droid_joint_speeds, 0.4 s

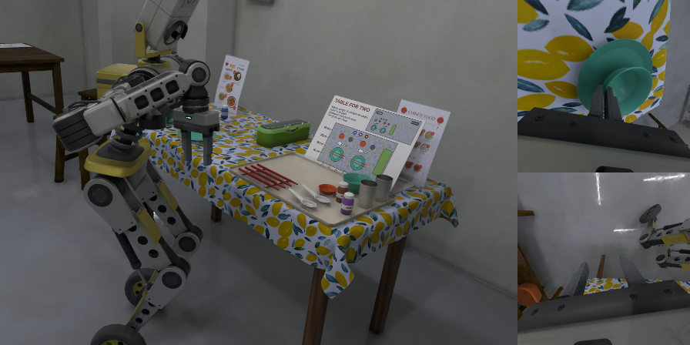R joints 119 99 -91 130 -80 112 -26, 270 -400 247, 8 -5 -100, -84 53 -9, 56. L joints 83 127 -111 72 -92 81 -134, -67 693 50, -36 -7 -93, -92 -16 36, 4. Torso joints 338. Base. Camera 467 -1417 646, -4 92 -38, 99 8 9

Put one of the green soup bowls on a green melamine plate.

[0.00, 0.00, 0.00, 0.00, 0.00, 0.00, 0.00, 0.49, -0.01, 0.00, 0.00, 0.00, 0.00, 0.01, 0.01, 0.72, 0.000, 0.000, 0.000, 0.000]
